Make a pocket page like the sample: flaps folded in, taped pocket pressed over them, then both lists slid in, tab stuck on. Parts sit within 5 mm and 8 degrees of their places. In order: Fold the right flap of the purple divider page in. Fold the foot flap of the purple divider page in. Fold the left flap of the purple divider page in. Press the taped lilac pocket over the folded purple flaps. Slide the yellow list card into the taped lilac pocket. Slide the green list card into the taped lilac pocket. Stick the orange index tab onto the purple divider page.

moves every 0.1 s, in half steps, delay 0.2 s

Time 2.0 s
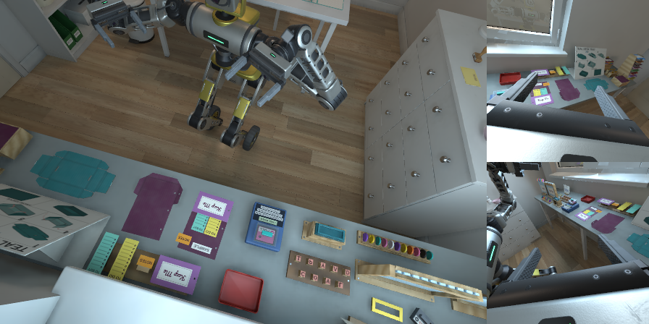C564 R413630426564539433428500431110e370668502 L506609357432527431429498570110e592648394

hold
B500500503
B502500509
B504500519
B505500529
R501500498 L502500501 B506500537
L502500501 B508500545
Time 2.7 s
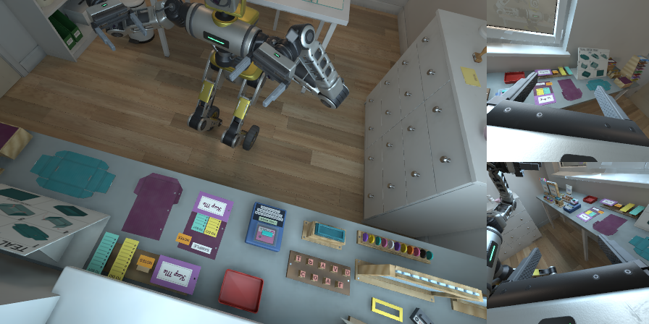C564 R415630420567539437432500427110e368668494 L512609356436527428425498566110e596648398

B509501553
B510501560
L503500499 B511501566
L502500501 B512501570
R503500499 B513501574
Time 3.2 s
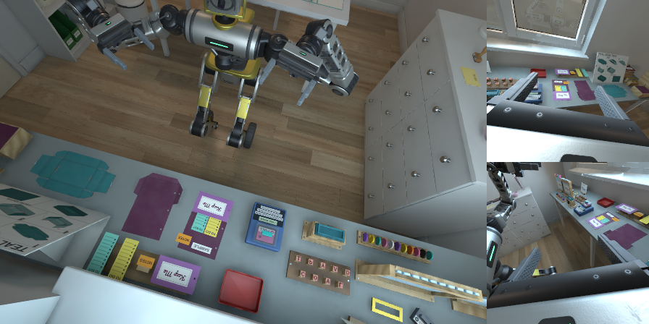C564 R427630402578539451447500416110e367668469 L534609358451526417414498551110e607648412

B513501577
B514501579
B514501579
B513501578
B513501577
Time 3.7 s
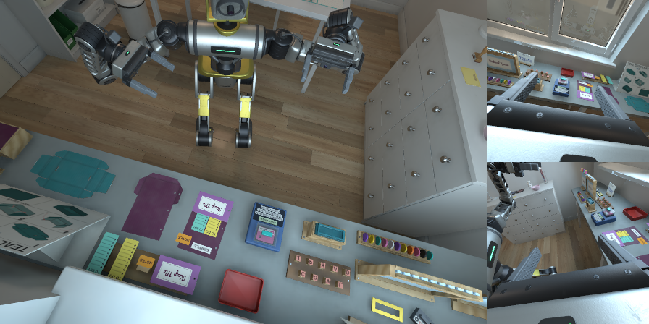C564 R455630376590539478477500403110e377668417 L570609369480527406402498521110e623648447

B513500574
B512500569
B511501564
B510501559
B509501552
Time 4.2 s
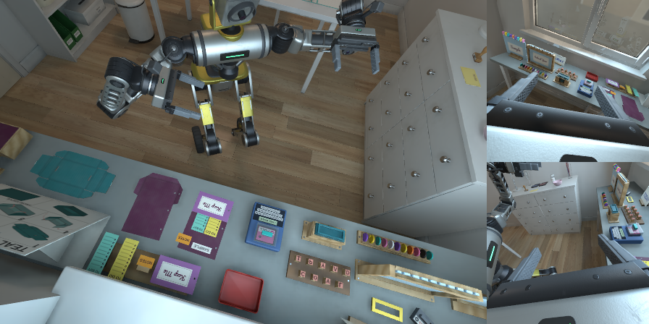C564 R483630363592539504504500400110e398668380 L597609387506527404400498493110e626648477

R498500499 B507500544
R498500499 B506500536
L499500497 B505500527
R498500499 B503500517
R497500501 L499500497 B501500508
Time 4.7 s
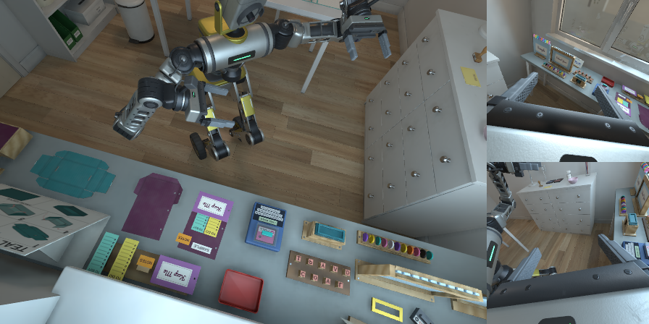C564 R500630359590539518519500402110e412668364 L609609400521526406403498478110e624648492

B501500499
B503500490
B506500480
B509500471
R498500499 L499500497 B512500463
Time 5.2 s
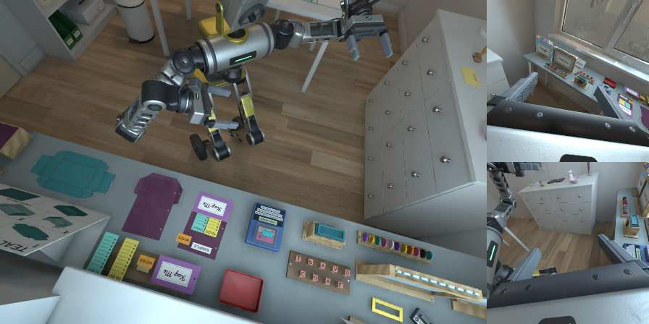C564 R501630358590539518519500402110e414668362 L609609399521527406403498477110e624648493

B514499455
B517499447
B519499441
B520499435
L498500499 B521499430
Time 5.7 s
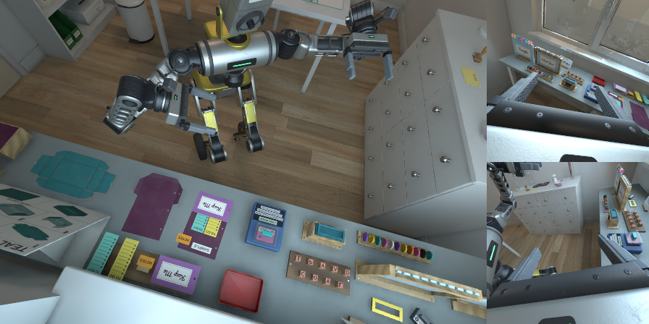C564 R484630351592539500500500400110e400668372 L599609370503527404400498497110e632648457

R498500499 B523498426
B524498424
B524498422
B524498421
B525498421
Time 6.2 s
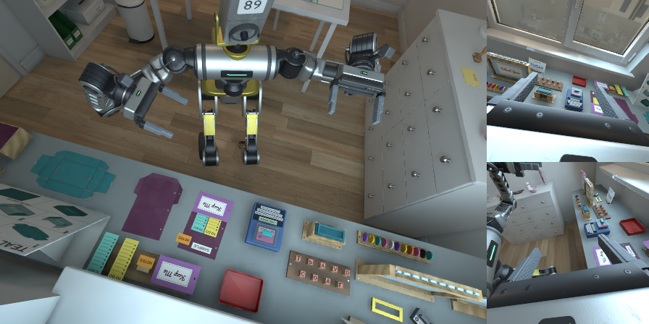C564 R461630347589539476475500403110e386668387 L577609336478527406403498522110e632648417

B524499422
B523499424
B522498428
B521498433
B519499439
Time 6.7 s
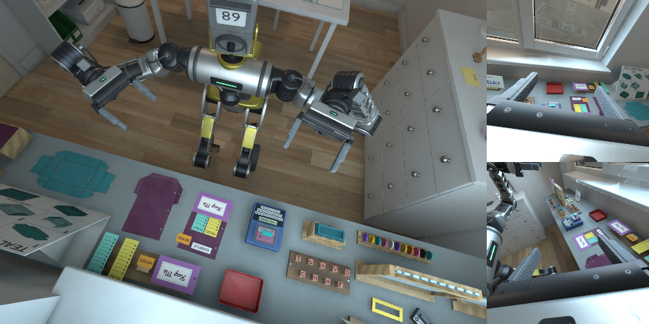C564 R432630351577539449445500417110e373668416 L538609303449527418415498553110e614648358

B517499445
B515499452
B513500459
L502500501 B510500467
R503500499 B507500476
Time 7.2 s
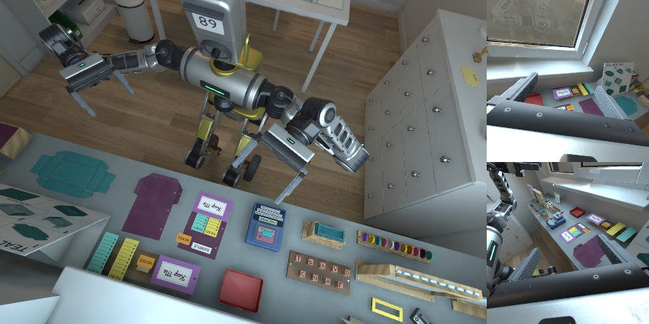C564 R414630358565539434429500430110e371668433 L509609290433527430427498569110e594648328

L502498501 B504500486
L504500500
hold
hold
hold
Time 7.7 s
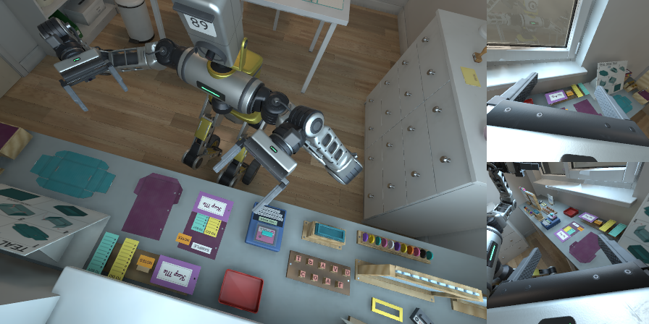C564 R411630360561539431426500433110e371668437 L502609288430526434431498572110e589648322

hold
R499504493502502501460 L495506497500500500470
R498510486506504501460 L486514493500502500500
R495520473511508501460 L474528485501506498500
R493530463513514500462 L460540481501508498500
R492540452519518498500 L448554475504508497500
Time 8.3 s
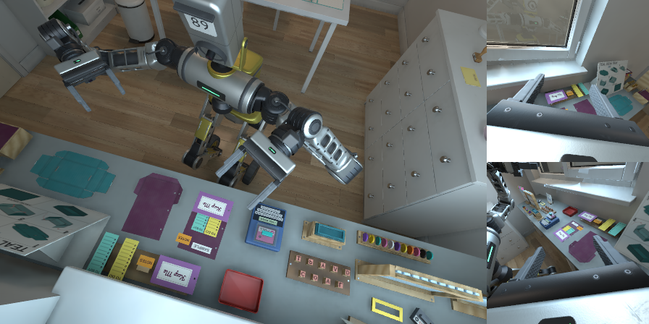C564 R411631358560541431424501435070e370667436 L500611287429527435432498573080e589649321

R493548444523522498500 L438566473504510495500
R495556440525524499500 L433572473503512495500
R496560443523526498500 L432574475503514495500
R500564445522528495500 L432576479505514494500
R502566448520528494500 L433576482505514494500
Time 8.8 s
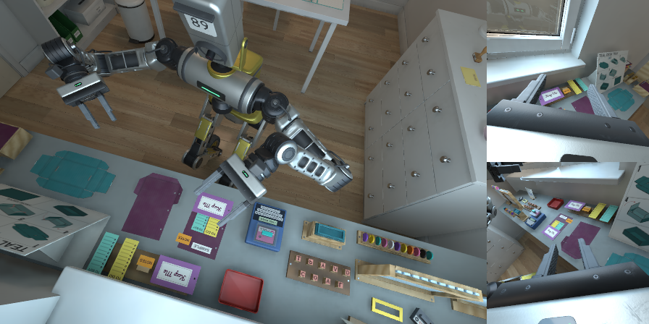C564 R409644343547554431413514452040e370666429 L484628280424531443439499579080e581657315

R505570452520526494500 L433578486503516493500
R511574454519526491500 L432578490504518491500
R514580456518528491500 L433580493505518489500
R516584461518530491500 L435580498505518489500
R521586466516528490500 L436580505505520489500
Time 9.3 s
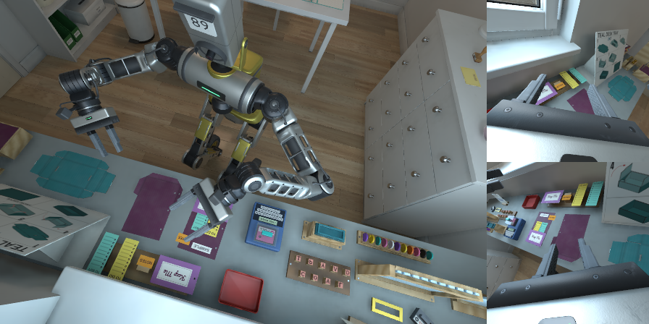C564 R410662330535565432406526477040e371669422 L467648276419539455451499587080e571665311

R523586471514526489500 L436582510506520487500
R522576477510524489500 L438584515505522485500
R520560485506518492500 L440584520506522483500
R515540492504512495500 L443582526505524480500
R509524495504506497500 L447578533504524482500
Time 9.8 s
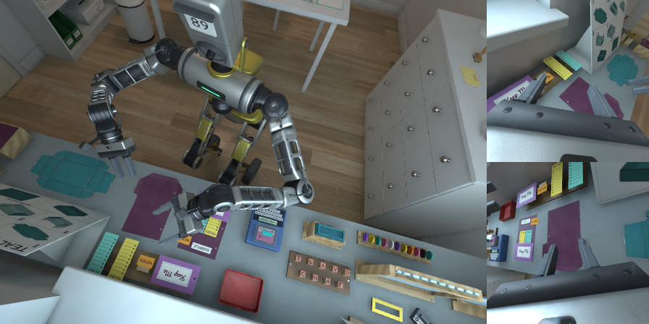C564 R416687321524571434408538508040e377680416 L447673278418552475471500596080e554674308

R503512499501502498500 L458566533503520484500
L468554529501516485500
L479536521501512489500
L488522512501508494500
L495508506
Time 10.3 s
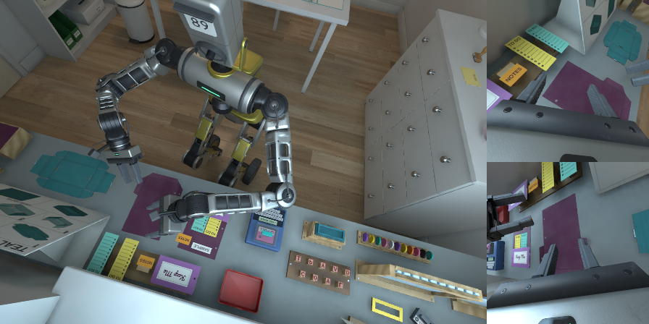C564 R418691320522572434409540513040e378682416 L435691286424565491489500599080e544677307

hold
hold
L501500498
R500502500 L501502498
R497510501 L498510499
R493522501500502500500 L495522502
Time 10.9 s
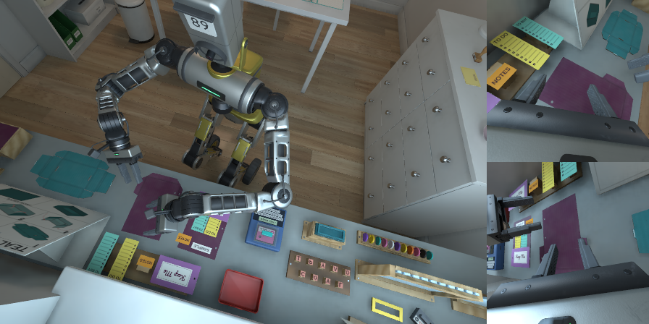C564 R418691320522572434409540512040e378682416 L434694288426567494492500600080e542677307

R490540502 L489540504
R492552503 L488554503501500498500
R497544501 L490550502
R500530500 L495538502
R503518499 L499528502
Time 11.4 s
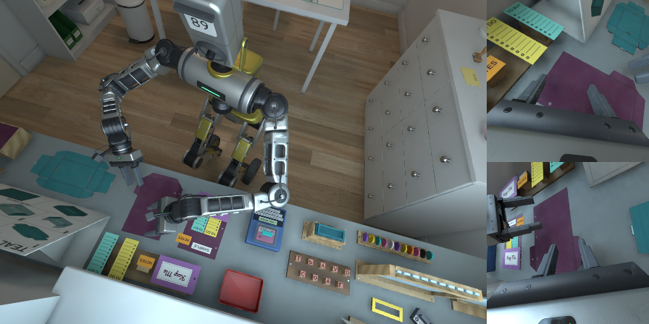C564 R416701320522572434409540513040e378684419 L432703288426567494492500600080e541680309

R504512500 L500522500
R510506498
R515502496 L503516499
R518496495
R519492493
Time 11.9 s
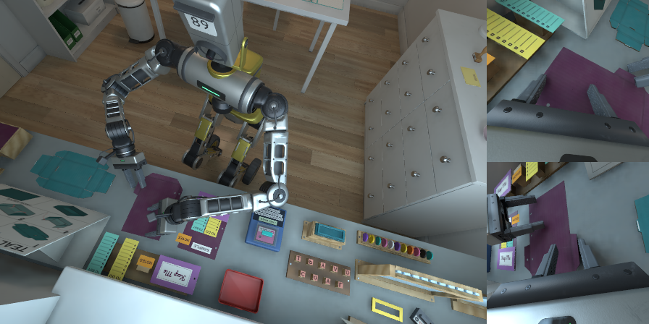C564 R417705320522572434409540513040e380687420 L431707288425566494492500600080e540683310

R519490493
R518492495
R518496495
R515504496
R508512497
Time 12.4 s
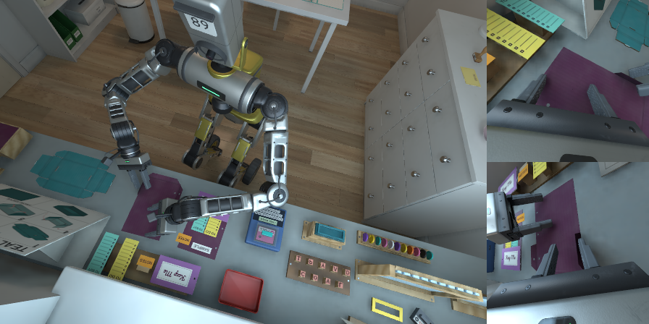C564 R422702319522572434409540513040e381687417 L431707288425566494492500600080e541683310

R503520499
R500522500
R498522499
R498522499
hold
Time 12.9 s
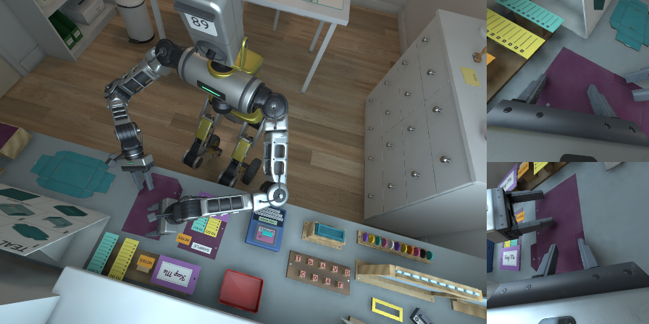C564 R424705318522571433409540513039e382689416 L431707288425566494492500600080e541683310

R498522499505500498500
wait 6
R498510499
R498500499
R499482502503498499500
R499468502501494503500
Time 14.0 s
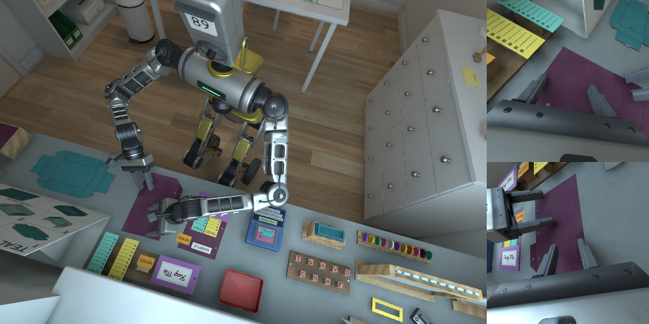C564 R424705318522571433409539513039e382689416 L431707288425566494492500600080e541683310

R501472503498488508500
R502486505497482512500
R505498509495478515500
R506500510491474518500
R506500511491470518500
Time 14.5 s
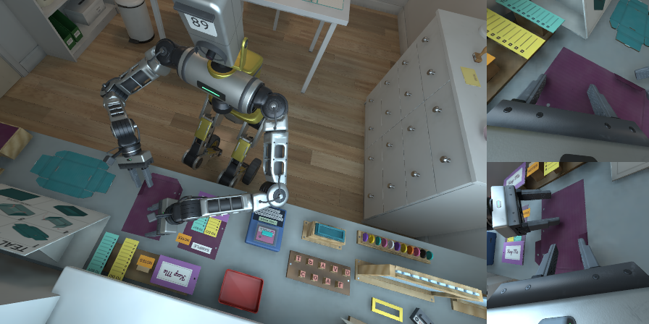C564 R425699319523572435406534505040e380686414 L431707288425566494492500600080e541683310

R504500511491470518500
R506500511491470518500
R506500511493470519500
R506500511491470518500
R506500510491470520500
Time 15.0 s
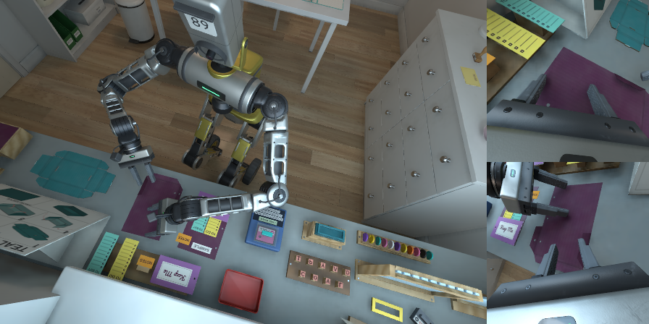C564 R426699323529572437405515473040e378682418 L431707288425566494492500600080e541683310

R506500511491470520500
R506500511490470517500
R506500511490470517500
R506500511491470518500
R506500510490470517500
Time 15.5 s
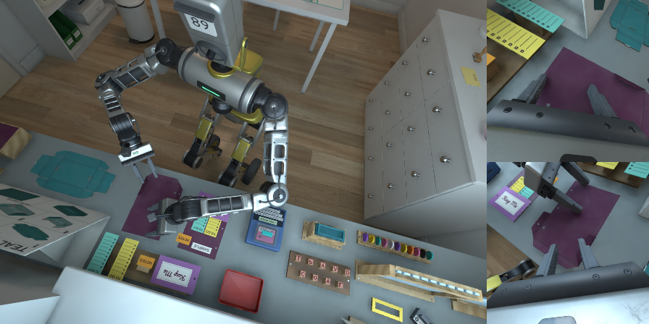C564 R428699326534572439416494446040e376680420 L431707288425566494492500600080e541683310

R506500510490470517500
R504500511489470519500
R506502511487470518500
R506502511488470516500
R506500511490470517500
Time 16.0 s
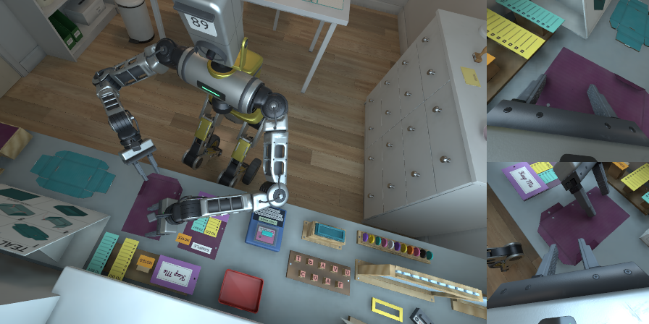C564 R430698329538572442437474427040e375678422 L431707288425566494492500600080e541683310

R505498509489472515500
R505502509490476513500
R502510505493482510500
R502518501495486506500
R501524498498492504500
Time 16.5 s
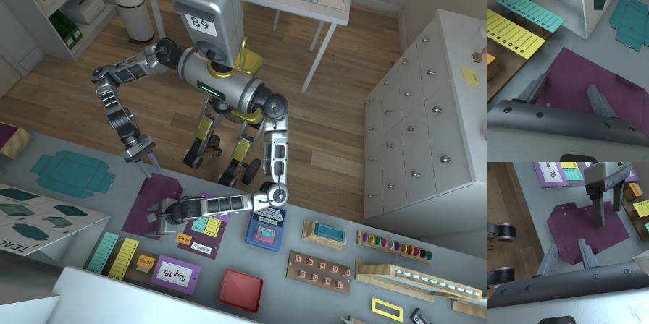C564 R431698332542572444461459418040e374677424 L431707288425566494492500600080e541683310

R499524497
R500518496
R498512495
R496506489500500500500
R496502485
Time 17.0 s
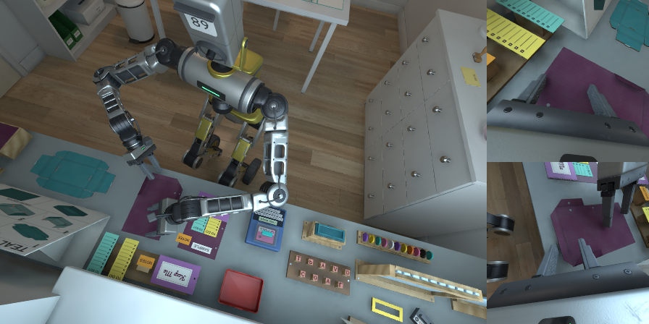C564 R432703332543572446468456416040e375678424 L431707288425566494492500600080e541683310

R495496482
R496492480
R497490479
R495492478
R494498480
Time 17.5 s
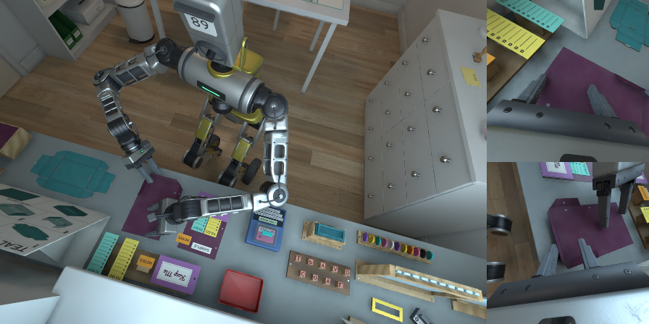C564 R431703328543572446468456416040e375679420 L431707288425566494492500600080e541683310

R494504484
R497514492
R497520496
R498522499
R500524500
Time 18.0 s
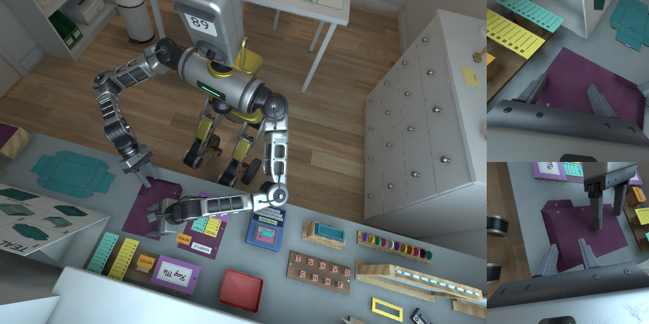C564 R430703324543572446468456416039e376679418 L431707288425566494492500600080e541683310

hold
R500522500
hold
hold
hold
hold
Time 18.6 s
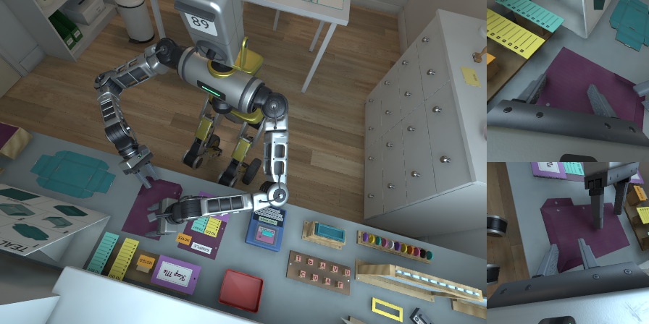C564 R430704324544571445468456416038e376680418 L431707288425566494492500600080e541683310

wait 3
R500512500
R500500500
R503484499501504503500
R505468498500508500500
R510472494501514498500
R513488491501520498500
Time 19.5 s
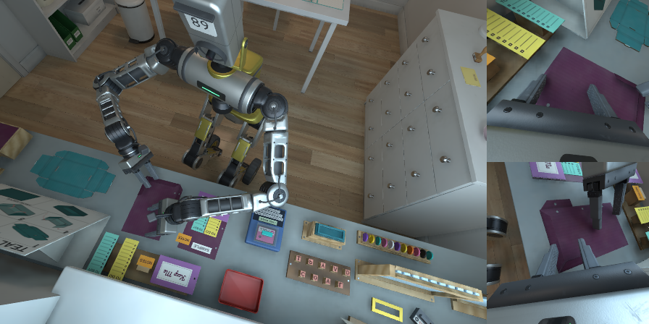C564 R430701324542572445465456417040e376678417 L431707288425566494492500600080e541683310

R517496488502528496500
R518500486502532496500
R520502485500534496500
R520502485500536496500
R519500487501538494500
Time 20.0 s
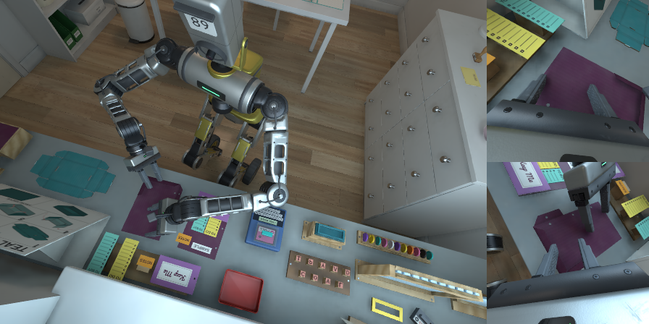C564 R434699321530572437446458427040e378680413 L431707288425566494492500600080e541683310

R519500487501538494500
R520502485502536496500
R520502485500536496500
R519500487500538496500
R520502490500536496500
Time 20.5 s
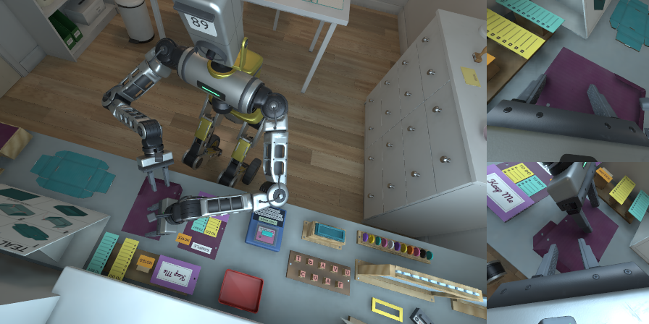C564 R440699317509571430422461450040e385686403 L431707288425566494492500600080e541683310

R521502488498536495500
R521502488499536493500e537498453
R520502490500536496500e527476448
R519502489500536496500e526466446
R519500489498536495500e529466447
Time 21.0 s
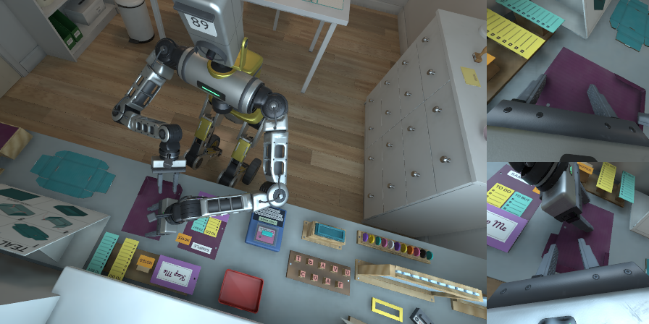C564 R446699314488570430408466481040e396689391 L431707288425566494492500600080e541683310

R520500490498536495500e533466449 L504516502502500496500e503496499
R519500491497534496500e535468454
R517502492499530497500e533474463 L503516499
R510510494499522497500e524484476
R504518495499514497500e514494489
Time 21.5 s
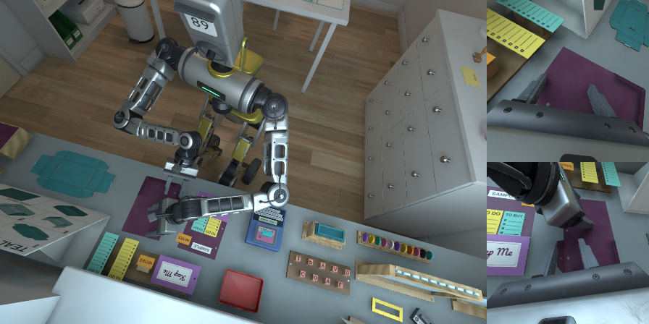C564 R451699311466570437406469516040e406679375 L431707288425566494492500600080e541682310

R501524498498508499500e504496495
R498524499500504500500e498496499
R498518499e493494501
R496512500e491490500
R490508502e486488502
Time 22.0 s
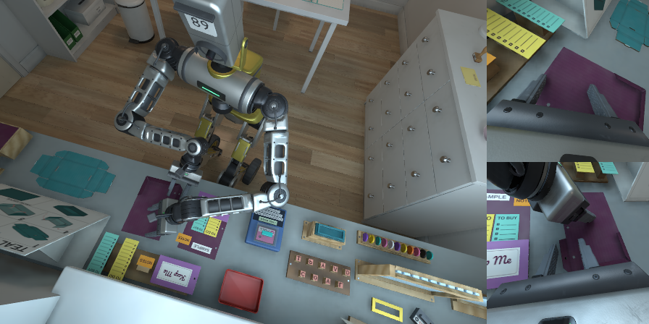C564 R452704311462569439408470523040e408677373 L431707288425566494492500600080e541682310

R483502503e480486506
R481496502e480484506
R483494503e480480504
R480492504e478478505
R480492504e478476505
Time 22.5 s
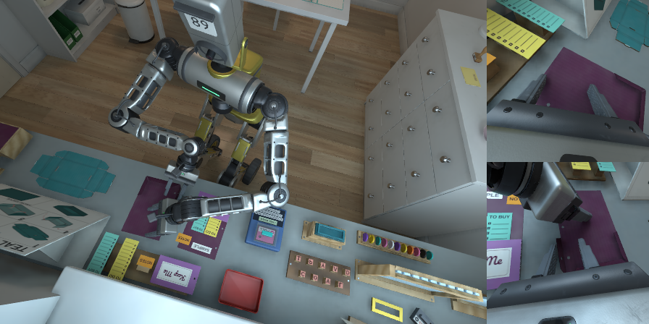C564 R448704312462569439407470523040e404674374 L431707288425566494492500600080e541682310

R481498502e480480506
R484506501e487486505
R490512502e492490503
R497518501e496492500
R500522500e498494499
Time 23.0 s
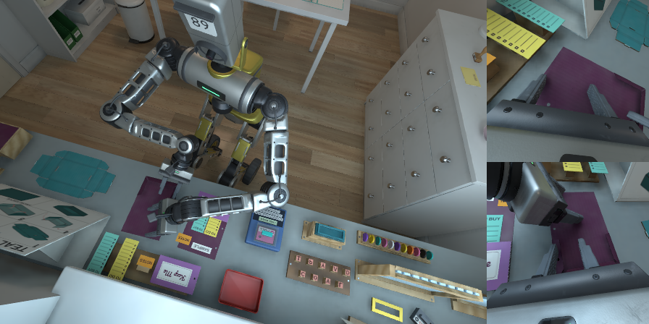C564 R444704313462569439408470523039e398668375 L431707288425566494492500600080e541682310

R501522498e502492496
R500522500
hold
hold
hold
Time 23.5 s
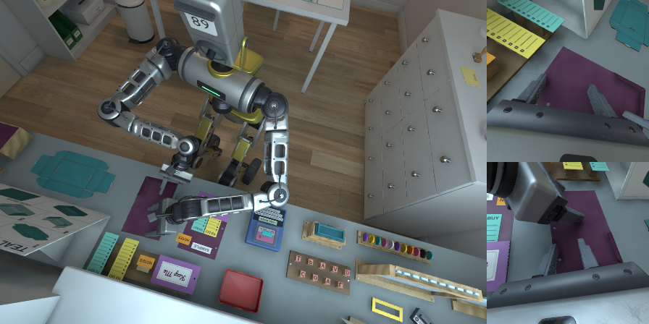C564 R444705312463568437407471524039e398666375 L431707288425566494492500600080e541682310

hold
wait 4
R494512504506500501500
R489502506504500500500e488480503
R481480509502500496500e477456507
R473458510499500493500e464438516
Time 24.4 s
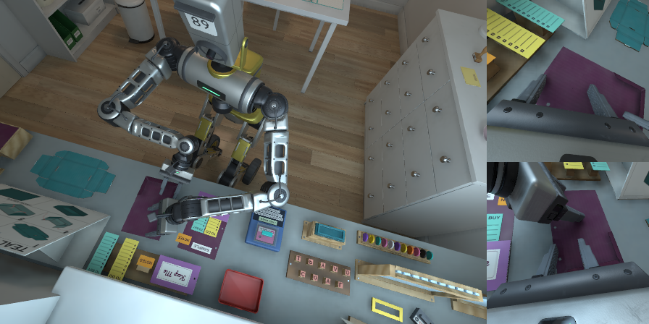C564 R444705313463569438407472523040e397664375 L431707288425566494492500600080e541682310

R457448502494500489500e451446534
R438452491493500486500
R422462479492498483500 L502508501
R416472467493498481500 L502496501
R418476453493500481500 L504474497
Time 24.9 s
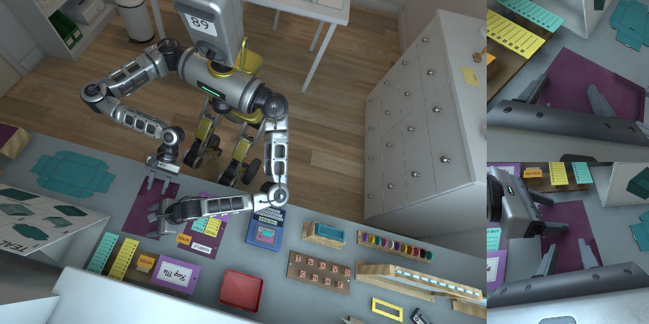C564 R434695314469570435405481524040e387654383 L431707288425566494492500600080e541682310

R430476438494500484500 L508450493500502500500
R451482422494500489500e502494496 L523450484501506503500
R472488409495500491524e523496465 L537462473500510504526
R495494403e539496445 L554474457499514506500
R511498401498502499500 L566486449500518509500
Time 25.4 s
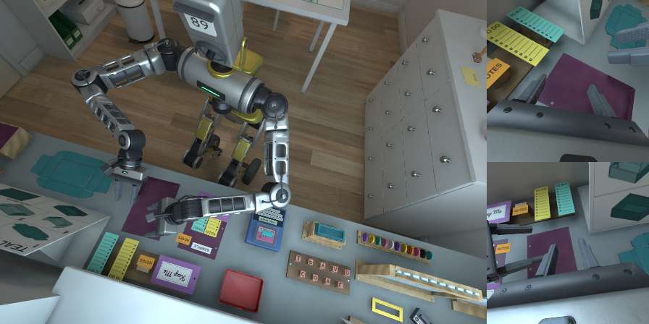C564 R413688296481569431403498524040e381652391 L435698286425566497495499600080e544678308

R521500399498502499500 L575492445500520509500
R524502398 L576492443500520509500
R522506402497502501500 L574494442500520509500
R522508406 L567494438500518509500
R516520424 L547498434501514507500
